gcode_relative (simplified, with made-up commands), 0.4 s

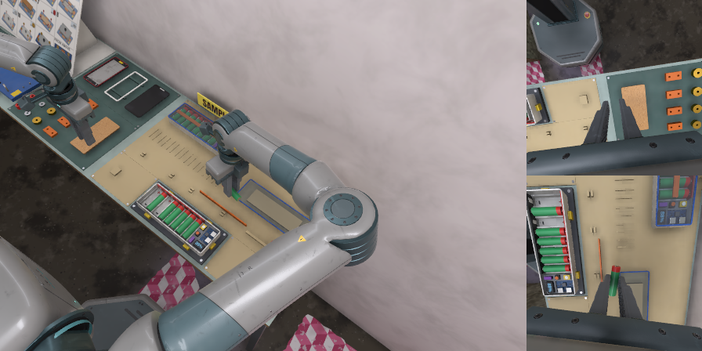R 572 -80 73, 0 -1 -100, 98 -19 1, 17. L 432 337 90, 0 0 -100, 1 100 0, 22. Base. Camera 174 -385 949, 47 25 -84, 60 -80 9

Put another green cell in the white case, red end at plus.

T1 G91 G1 X-63.2 Y59.4 Z-1.8 A-0.3 B0.3 C-35.4 S9.9
